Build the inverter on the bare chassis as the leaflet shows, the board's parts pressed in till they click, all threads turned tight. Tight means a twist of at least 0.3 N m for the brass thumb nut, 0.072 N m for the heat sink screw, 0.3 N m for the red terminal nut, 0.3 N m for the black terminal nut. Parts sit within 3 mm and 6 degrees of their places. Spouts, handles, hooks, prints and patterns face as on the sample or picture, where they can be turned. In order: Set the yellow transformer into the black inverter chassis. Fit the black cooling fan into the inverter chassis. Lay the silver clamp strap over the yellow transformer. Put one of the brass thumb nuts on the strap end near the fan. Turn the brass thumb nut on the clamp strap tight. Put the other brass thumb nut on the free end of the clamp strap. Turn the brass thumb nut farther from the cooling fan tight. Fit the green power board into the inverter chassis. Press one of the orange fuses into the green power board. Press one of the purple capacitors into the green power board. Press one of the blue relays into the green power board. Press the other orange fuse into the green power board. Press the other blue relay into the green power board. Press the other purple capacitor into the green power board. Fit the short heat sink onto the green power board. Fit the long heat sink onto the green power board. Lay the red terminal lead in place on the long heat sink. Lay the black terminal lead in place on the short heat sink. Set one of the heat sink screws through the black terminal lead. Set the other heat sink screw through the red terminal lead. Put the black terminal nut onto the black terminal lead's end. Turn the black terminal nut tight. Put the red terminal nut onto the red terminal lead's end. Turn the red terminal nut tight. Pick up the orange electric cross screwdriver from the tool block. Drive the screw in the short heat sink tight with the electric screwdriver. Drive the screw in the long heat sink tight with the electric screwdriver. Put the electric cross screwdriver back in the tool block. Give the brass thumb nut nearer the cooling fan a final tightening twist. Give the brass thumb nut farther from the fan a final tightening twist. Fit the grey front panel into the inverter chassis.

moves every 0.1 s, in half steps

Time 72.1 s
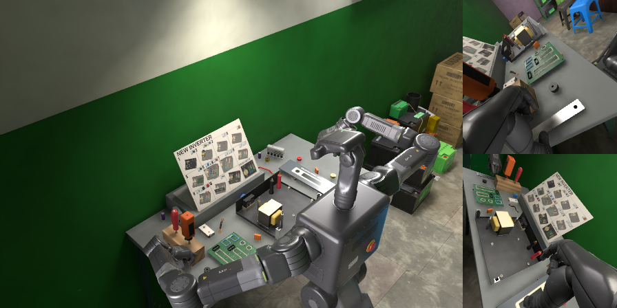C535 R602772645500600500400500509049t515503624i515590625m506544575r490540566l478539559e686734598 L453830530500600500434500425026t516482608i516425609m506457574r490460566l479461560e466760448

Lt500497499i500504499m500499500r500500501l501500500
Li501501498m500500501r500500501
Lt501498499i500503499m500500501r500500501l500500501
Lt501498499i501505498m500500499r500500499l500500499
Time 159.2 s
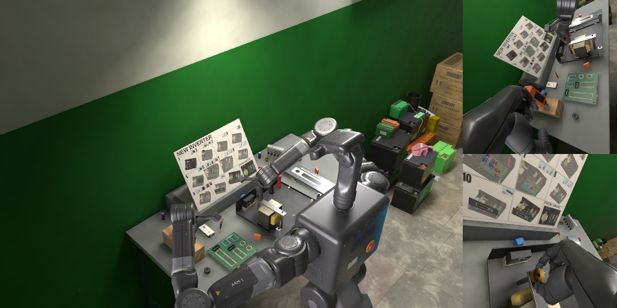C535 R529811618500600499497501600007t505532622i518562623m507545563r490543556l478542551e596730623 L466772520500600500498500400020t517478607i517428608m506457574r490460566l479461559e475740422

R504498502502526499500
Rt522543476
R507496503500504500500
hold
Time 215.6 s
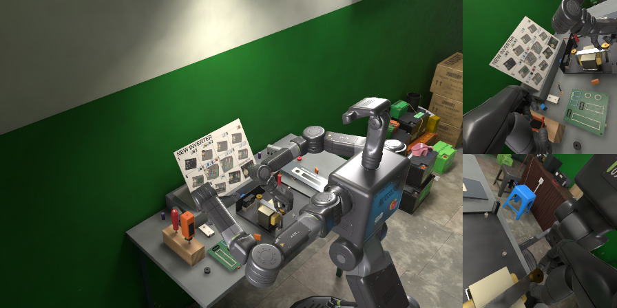C535 R554811596500600500598500478013t515526624i515564626m506543574r490540566l479539559e588751642 L480772542500600500507500400020t517478607i517428608m506457574r490460566l479461559e523736457

R501498502500542500500t501515497i501490497m500500497r500500497l500500497
R503498501499568503500t502511498i501493498m500500497e530510540
R503500501499590503500m500500497r500500497
R503500501498602501500i501492498m500500497r500500497l501501498e557510563
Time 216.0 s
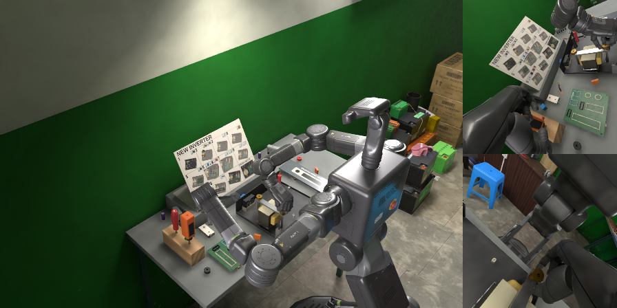C535 R553811596500600501577501436011t515528624i515565626m506543571r490540563l479540556e595753650 L479772542500600500507500400020t517478607i517428608m506457574r490460566l479461559e523736457

R503498501500602500500t501511497i501490497m500500497l501501498
R503498501500602500500t502512497i502489497m500500497r500500497l501501498
R503500501498604501500t502514496i502487496m500500497l500500498e573498558
R503500501498602501500t503515496i502485495m500500497r500501497l500500498
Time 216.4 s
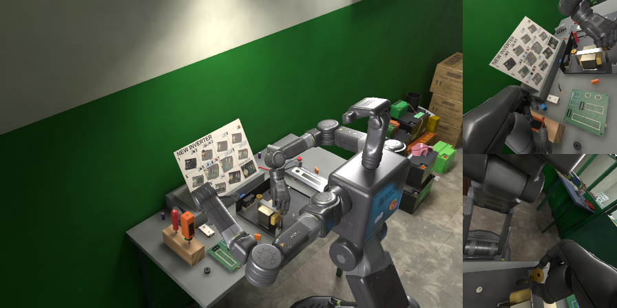C535 R553811596500600501521501402010t514528624i516564625m506544568r490540560l479541554e610754663 L480772542500600500507500400020t517478607i517428608m506457574r490460566l479461559e523737457

R504498502498598501500t503516496m500500497l500500498
R503498501499588503500m500500497l500501498e544464531
R503498501501576502500t503515496m500501498r500501499e530472521
R503500501500572500500
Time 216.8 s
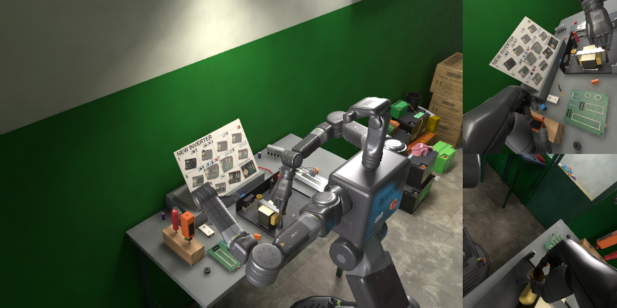C535 R553811596500600500448500415010t514530624i515565625m507544564r490541557l478541551e619749670 L480772542500600500507500400020t517478607i517428608m506457574r490460566l479461559e523736457

R504500500500572500500
R504500500501574502500i503484495m500501499r499501499
R504500500501578502500
R503500501501588502500
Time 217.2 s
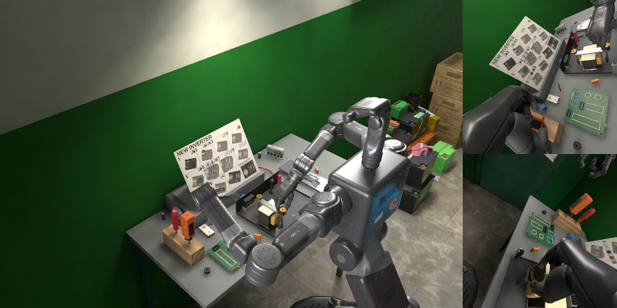C535 R553811596500600500411500454010t514530624i516565625m507545563r490542556l478541551e621752670 L479772542500600500507500400020t517478607i517428608m506457574r490460566l479461559e523736457

R503500501503598501500
R503498501503604501500
R503500501501606502500
R503500501501604502500e426550426
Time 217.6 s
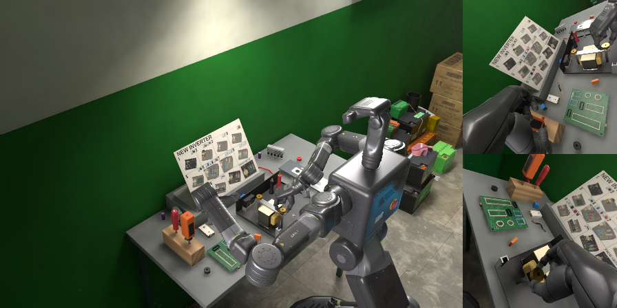C535 R553811596500600499401500517010t515530624i516565625m507545562r490542556l478542551e612765662 L480772542500600500507500400020t517478607i517428608m506457574r490460566l479461559e523736457

R503498501502604499500e417520423
R503498501503604498500e411478424
R502500499503604498500e408426431
R503500501503606498500e414398432
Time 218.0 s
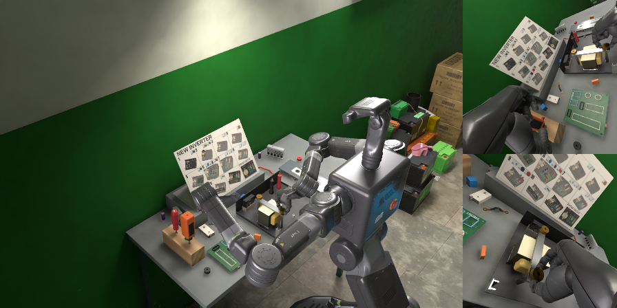C535 R553811595500600499448501586010t515530624i516565625m507545562r490542556l478542551e595761648 L480772542500600500507500400020t517478607i517428608m506457574r490460566l479461559e523736457

R503498501502598499500e435412439
R503498501502578499500e460450452
R504498502502554499500t501513496i501485495r500501499e477474467
R504498502502528499500
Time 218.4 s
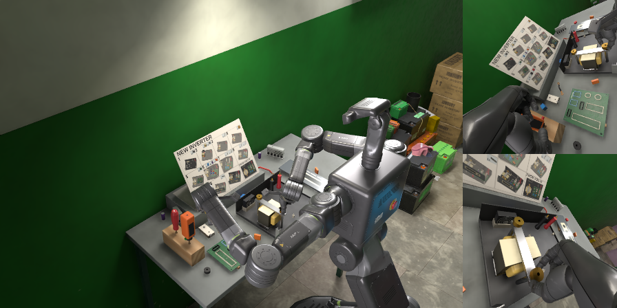C535 R553811595500600500504500600010t516530624i516565625m507545562r490542556l478542551e586748638 L480772542500600500507500400020t517478607i517428608m506457574r490460566l479461559e523737457

Rt501511497i502486496
Rt500513496i502485495
R503498501t500515496i503484495
Rt500510497i502490497
R503498501500498500500t500502500i500498500
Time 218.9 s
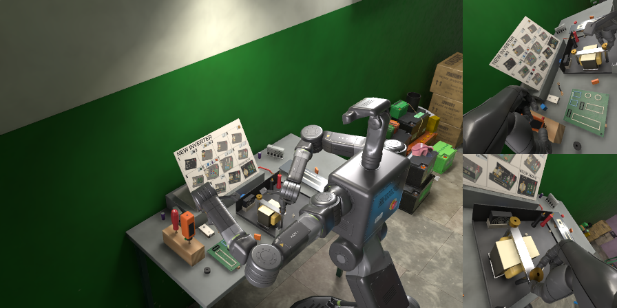C535 R553811596500600500509500600011t517529624i516564625m507545562r490543556l478542551e585748638 L480772542500600500507500400020t517478607i517428608m506457574r490460566l479461559e523737457

R502498499500494500500t500499500i500501500
R502498499500486500500t500498500i500501500
R503500501500470500500t500498500i500501500e508508512
R501500502500436500500t500497500i500502500e521528529
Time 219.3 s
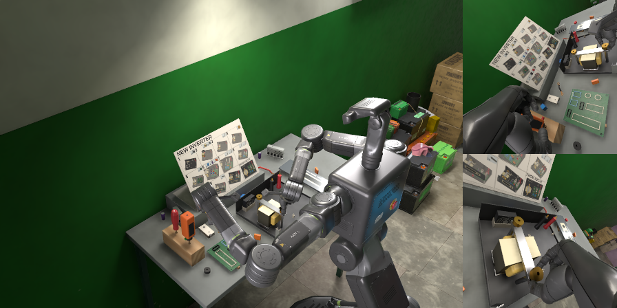C535 R553811595500600500497500600014t517527624i515567626m507545562r490543556l478542551e586748639 L480772542500600500507500400020t517478607i517428608m506457574r490460566l479461559e523736457

R503500501498408501500t500497500i500502500e539540549
R503498501498396501500i500502500e553546561
R501496502500396500500e557514566
R501498502501396502500
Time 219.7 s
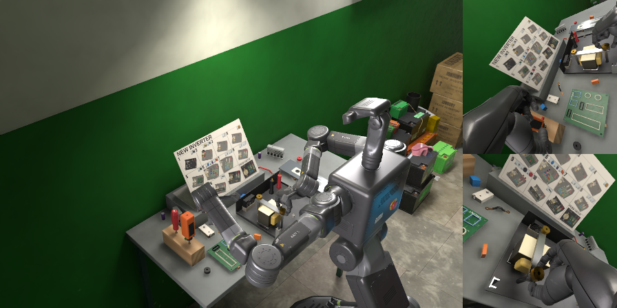C535 R554811595501600500431501573018t517525624i515570626m507545562r490543556l478542551e597755651 L480772542500600500507500400020t517478607i517428608m506457574r490460566l479461559e523737457

R501498502501394502500t499499500i500499500m500499504r500499502l500499502
R503500501500394500500i500500499m500499506r500498506l500498505e568450566
R503500501499394498500m500500506r500499505l500499504
R501498502499394498500t499500500i500501500m500500506r500499503e560442545
